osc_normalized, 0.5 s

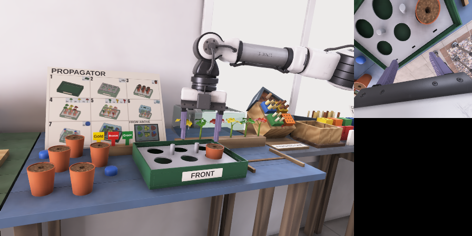R 646 370 129, 0 -1 -100, -22 -98 1, 76. Base. Camera 67 543 301, 96 -18 -21, -17 -98 8

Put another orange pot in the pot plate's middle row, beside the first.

[-0.492, 0.470, -0.124, 0.001, 0.003, 0.282, -0.37, 0.000, 0.000, 0.000]
